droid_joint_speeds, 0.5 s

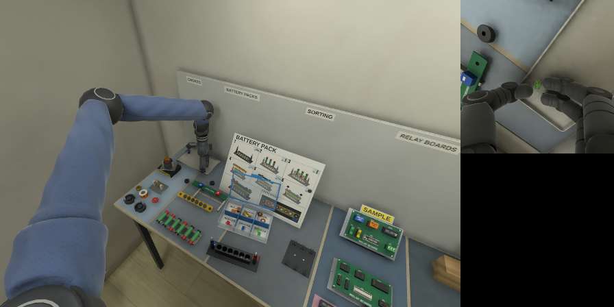R joints 102 27 112 75 71 25 -147, 548 -885 13, -12 12 -99, 71 -69 -17, 13, tips 0 -18 158, 15 17 160, -15 17 159. Torso joints 660. Base. Camera -146 -382 845, 53 -54 -65, -71 -70 1

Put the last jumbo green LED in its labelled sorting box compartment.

[-0.02, 0.03, 0.03, -0.07, 0.00, 0.01, 0.04, 0.91, 0.000, -0.001, 0.002, 0.000, 0.002, 0.002, 0.000, 0.002, 0.002, 0.000, 0.000, 0.000, 0.000]
